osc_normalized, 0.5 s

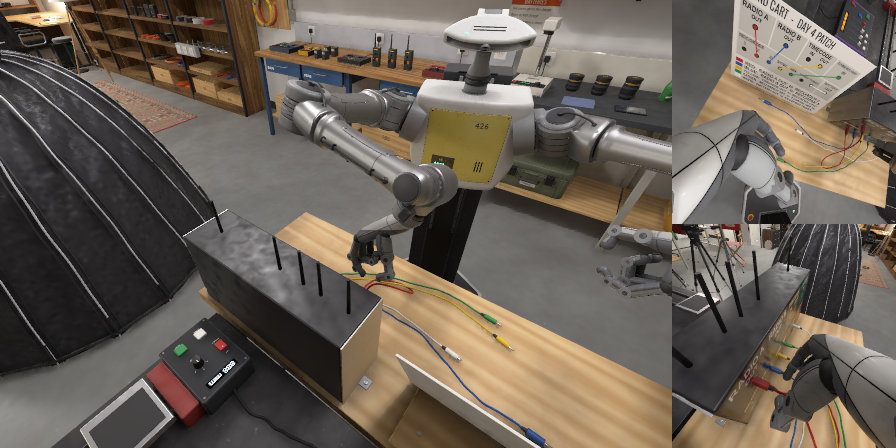R 638 -126 1044, 45 11 -88, -24 -94 -24, 13, tips 16 30 122, 18 72 124, 7 47 78, -11 43 70. L 590 243 1184, -45 -75 -48, -64 -11 76, 13, tips 16 -30 122, 18 -72 124, 6 -46 80, -11 -43 71. Base. Camera 1086 -18 1576, -71 -29 -64, -36 93 -3

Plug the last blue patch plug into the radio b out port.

[-0.127, 0.456, 0.084, -0.111, -0.076, 0.502, 0.75, 0.000, 0.000, 0.000, 0.000, 0.000, 0.000, 0.000, 0.001, 0.006, 0.000, 0.000, 0.000, 0.000, 0.000, 0.000, 0.000, 0.000, 0.000, 0.76, 0.000, 0.000, 0.000, 0.000, 0.000, 0.000, 0.000, 0.000, 0.000, 0.000, 0.000, 0.000, 0.000, 0.000, 0.000]
